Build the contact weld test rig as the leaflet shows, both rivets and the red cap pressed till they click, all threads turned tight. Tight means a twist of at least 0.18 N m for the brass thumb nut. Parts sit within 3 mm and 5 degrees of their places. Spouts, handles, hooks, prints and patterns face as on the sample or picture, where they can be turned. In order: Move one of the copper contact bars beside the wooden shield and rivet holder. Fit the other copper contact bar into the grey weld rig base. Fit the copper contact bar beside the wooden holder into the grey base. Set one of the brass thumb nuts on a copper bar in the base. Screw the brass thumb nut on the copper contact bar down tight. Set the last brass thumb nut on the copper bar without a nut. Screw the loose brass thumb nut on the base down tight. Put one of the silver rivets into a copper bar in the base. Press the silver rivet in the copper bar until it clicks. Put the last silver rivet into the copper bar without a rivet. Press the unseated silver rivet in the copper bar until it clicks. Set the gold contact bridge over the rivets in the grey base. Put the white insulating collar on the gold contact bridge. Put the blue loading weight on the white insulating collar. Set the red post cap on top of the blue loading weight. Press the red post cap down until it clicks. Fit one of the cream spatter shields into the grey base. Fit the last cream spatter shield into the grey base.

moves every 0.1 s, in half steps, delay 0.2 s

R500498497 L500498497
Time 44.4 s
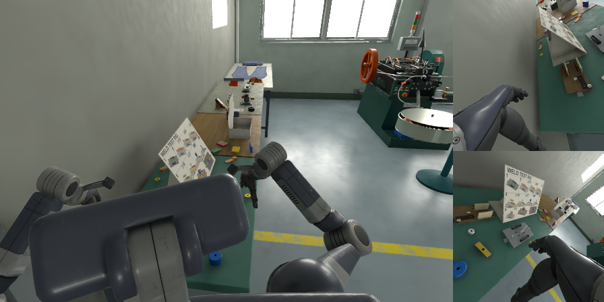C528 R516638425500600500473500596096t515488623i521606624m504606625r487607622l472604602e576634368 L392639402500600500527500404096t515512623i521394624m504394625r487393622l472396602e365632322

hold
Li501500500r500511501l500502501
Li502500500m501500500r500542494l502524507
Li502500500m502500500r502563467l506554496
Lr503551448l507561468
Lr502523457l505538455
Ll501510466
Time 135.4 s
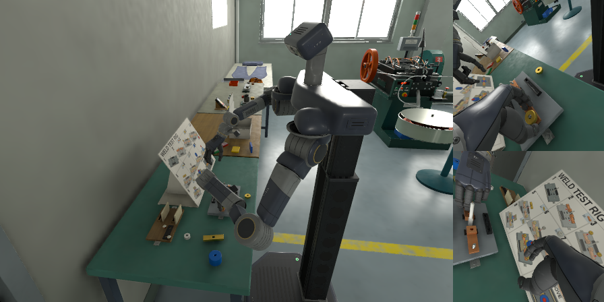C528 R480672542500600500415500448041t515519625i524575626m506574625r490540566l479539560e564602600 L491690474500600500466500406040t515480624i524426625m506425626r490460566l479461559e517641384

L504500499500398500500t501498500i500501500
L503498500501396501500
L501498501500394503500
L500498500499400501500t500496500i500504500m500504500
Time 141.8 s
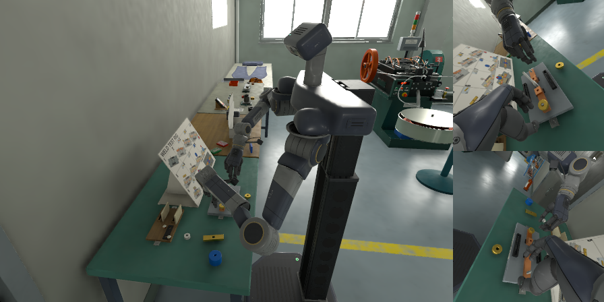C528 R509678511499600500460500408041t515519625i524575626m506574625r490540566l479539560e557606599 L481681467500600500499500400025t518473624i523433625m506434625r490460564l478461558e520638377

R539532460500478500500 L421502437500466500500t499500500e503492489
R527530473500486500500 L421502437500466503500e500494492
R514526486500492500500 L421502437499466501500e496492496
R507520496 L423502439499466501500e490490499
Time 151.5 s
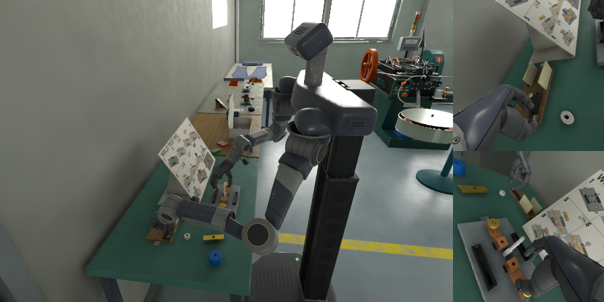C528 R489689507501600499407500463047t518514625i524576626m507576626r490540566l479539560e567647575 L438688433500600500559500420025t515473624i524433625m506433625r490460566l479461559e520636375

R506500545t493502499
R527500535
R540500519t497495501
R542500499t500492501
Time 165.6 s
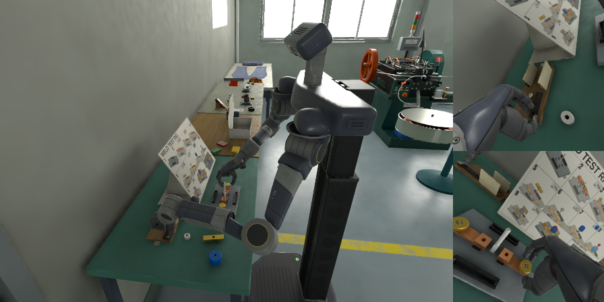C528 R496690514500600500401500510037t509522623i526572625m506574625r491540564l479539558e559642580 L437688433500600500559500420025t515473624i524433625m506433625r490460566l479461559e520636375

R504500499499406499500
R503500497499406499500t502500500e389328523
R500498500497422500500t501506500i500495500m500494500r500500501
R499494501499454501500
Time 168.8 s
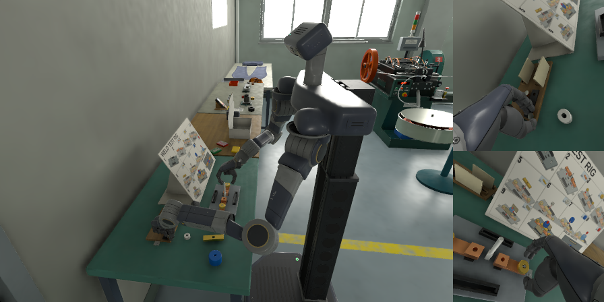C528 R497687515500600500406500535039t506522623i525576624m510576625r490541561l478540555e561649573 L438694433500600500559500420012t515467624i523441625m506439625r490460566l479461559e520638377

R501488499l500500504 L501502499499500499500i500506500m500499500
R501494499i500498500r500500502l500500502 Lt500497499i500501499m500501499
Rt501500500r500500502 L501500499t500491498i500501499m500503499r500500498l500500499
R503498500 Lr500500497l500500497
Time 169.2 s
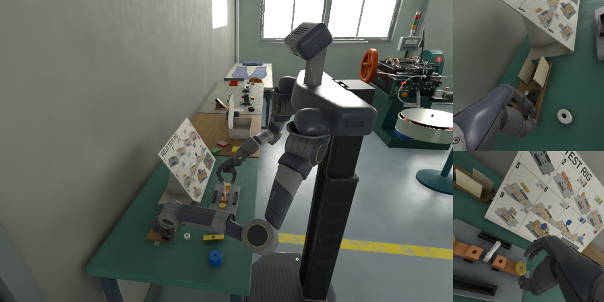C528 R496684514500600500406500535039t514520624i524574625m507574625r490541563l479539559e560649572 L438694433500600500559500419010t515468625i524446626m506441625r490460566l479461559e520638377

Rr500500502 Li499502499
Lt501494499r500500497l500500497
R500498503t500504500i500496500m500496500 L501498499r500500497
R496490510500502500500t501504500i500499500m500499500r500500499 L501492499l500499498
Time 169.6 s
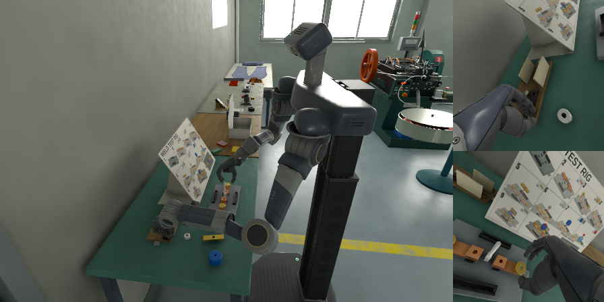C528 R497684514500600500406500535039t515520624i524574625m506574625r490541566l479539559e560650572 L438694433500600500559500420008t515465624i524444625m506441625r490460563l479461557e520638377

R489482520499506501500t501506500i499498500m500498500r500500497l500500498 L503484500t500495498m500504499r500499498
R479470538499510501500t500501500r499500500l501500500 L504472504t500496498
R470462557500514500500t500504499i500497499m500497499r500500499l500500499 L510462510500496500500m500503499r500499500e498486487
R460460573500516500500t500499500i500501500m500501500r500500502l500500501 L523458522500490500500e507490484
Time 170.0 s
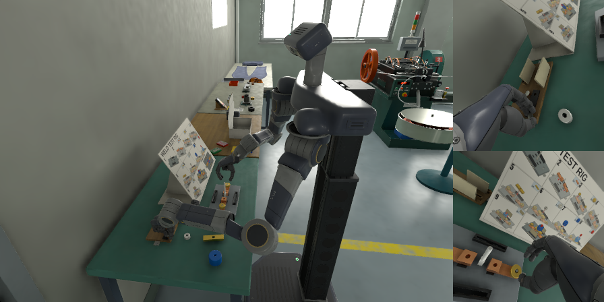C528 R494681517500600500407500538032t515524624i523571625m506572625r490541564l479539558e560649572 L438692433500600500560500420008t515465624i524444625m506441625r490460560l478460554e520637376

R457464578500518500500t500503500i500499500m500499500r500499500 L537460536500486500500t500495499i500502500e514500489
R461474574501516501500t500504499i500499500m500499500r500500498l500501498 L550466549500480500500e518510496
R467484560501514501500t500504499l501500497 L560472559500476500500e520518503
R477492544500512500500t500497501i500500501m500500501r500500501l500500501 L572478567500472500500t500494499i499502499m500503499r500499499e519526512
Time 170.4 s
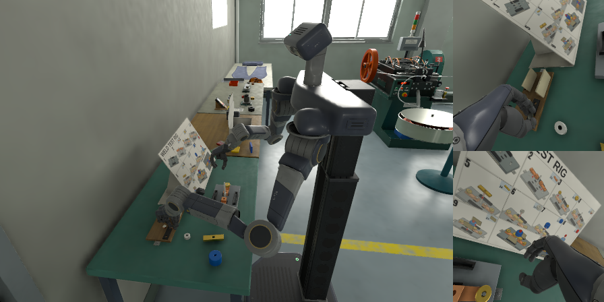C528 R485673533500600499413501549029t515526624i523570625m506571625r490540565l479539559e561649572 L443683439500600500566500425008t515466624i524444625m506441625r490459560l478460554e522636374

R486498528500508500500l500500502 L576484574500470500500
R493500516l500500502 L579488577500468500500l500500499
R497500509t500498500 L579490580500468500500t501494498
L579494580500468500500
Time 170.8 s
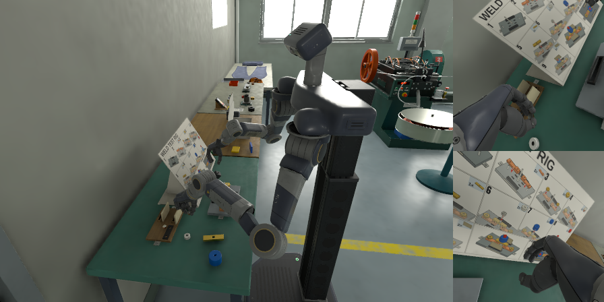C528 R481672542501600500416501555030t515525625i523570626m506570626r490540565l479539559e560648573 L459679454500600499580500440008t515466625i523444625m506441625r490458560l478460554e526642376

L579498577500466500500
L577500575500466500500e494534575
L576502574500468500500e488526578
L569506567500472500500e490520574
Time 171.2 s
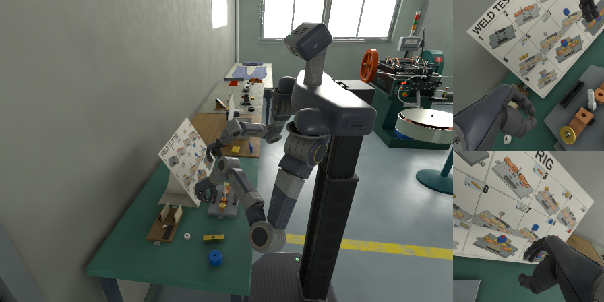C528 R480672542500600500416500555031t515524624i523570626m506570626r490540566l479539559e561648574 L476678472500600500593500462008t515465624i523444625m506441626r490458559l478460554e527652390

L559512554500476500500e494516564
L543520539500482500500e499512547
R501498499 L530524526500490500500e503508528
L516522513500496500500
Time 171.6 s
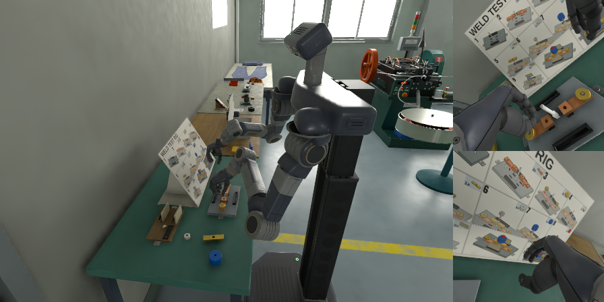C528 R480672543500600500416500555032t515524624i523570626m506570626r490540566l479539559e561648574 L490680485500600500598500481008t515465624i523444625m506441626r490458559l478460554e526656406

L506518503
L501514499
L501508499
hold
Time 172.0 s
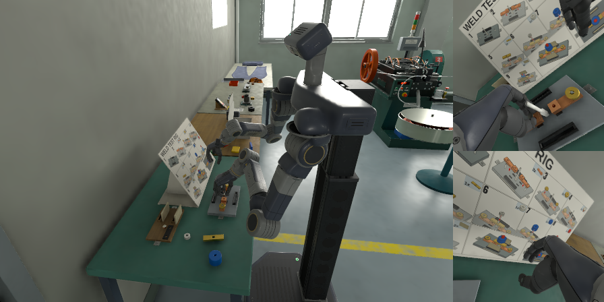C528 R480672542500600500416500555032t515524624i523570626m506570626r490540566l479539559e561648574 L492685488500600499599500485008t515465624i523444625m506441626r490458559l478460554e527658409

hold
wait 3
L501504496
L500506494
L500504494
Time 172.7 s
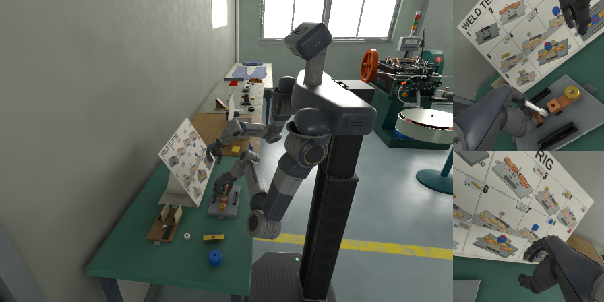C528 R480672542500600500416500555032t515524624i523570626m506570626r490540566l479539559e561648574 L492686488500600499599500485008t515465624i523444625m506441626r490458559l478460554e528658409

hold
hold
hold
Lt500495499m500504498r500500499
hold
